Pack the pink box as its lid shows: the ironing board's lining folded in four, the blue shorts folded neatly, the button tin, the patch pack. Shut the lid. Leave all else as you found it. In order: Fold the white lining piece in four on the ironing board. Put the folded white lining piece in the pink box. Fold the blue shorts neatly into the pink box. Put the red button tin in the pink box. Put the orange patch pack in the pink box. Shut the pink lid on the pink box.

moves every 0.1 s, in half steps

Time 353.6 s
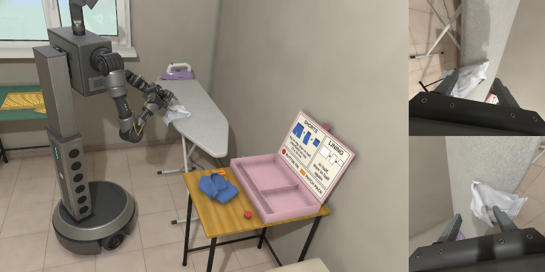C532 R469715691549564559461576449071e418715597 L447721718579560511559420509077e340688756

Re587468463
Re586462466
Re586456471
Re586450475
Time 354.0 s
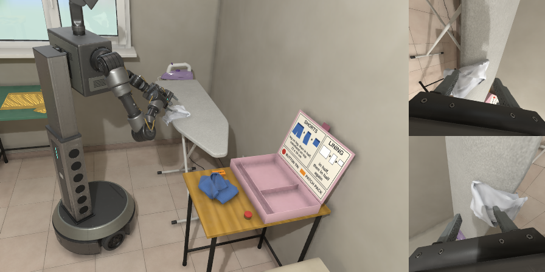C532 R469715691549564559461577449071e436708589 L447721718579560511559420509077e340688756

Re583446481
Re576444486
Re576442493
Re571440499
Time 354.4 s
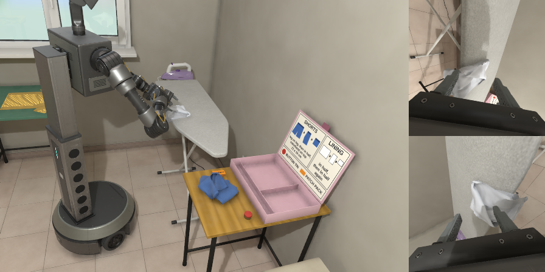C532 R469715691549564559461577449071e454696586 L447721718579560511559420509077e340688756

Re563440502
Re558440507
Re554442511
R498502499499500502495e552444515
